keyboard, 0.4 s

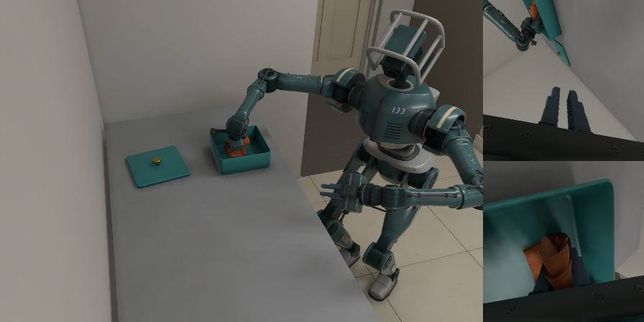R -36 1087 1570, -8 82 56, -22 -57 79, 19. L 263 923 1081, -81 30 50, -20 67 -72, 13. Base. Camera 1131, 0 60 80, 100 0 0

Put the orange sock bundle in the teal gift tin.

R> d1 r11 s11 k6 l2 z51 L> z47
